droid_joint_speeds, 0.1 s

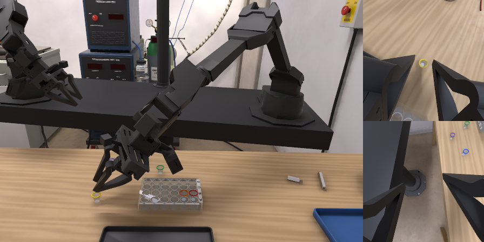R joints 36 5 121 50 49 76, 295 -150 122, -14 62 -77, 95 29 6, 66. L joints 37 47 67 36 32 127, 542 23 47, 28 -61 -74, -91 -42 0, 31. Camera 934 225 364, -91 -11 -40, -13 99 3

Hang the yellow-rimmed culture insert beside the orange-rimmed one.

[0.00, 0.00, 0.00, 0.00, 0.00, 0.00, 0.00, 0.02, 0.05, 0.00, 0.03, -0.04, -0.03, 0.53]
